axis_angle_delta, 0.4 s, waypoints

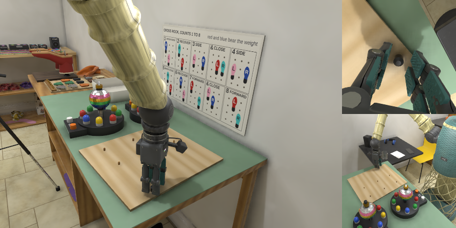R 571 -471 858, 0 0 -100, -87 -49 0, 35. Camera 214 -872 1305, 66 64 -39, 71 -70 5

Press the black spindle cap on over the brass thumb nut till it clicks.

position: -0.1 0.0 -0.7; rotation: -0.17 -0.98 0.06 0.2
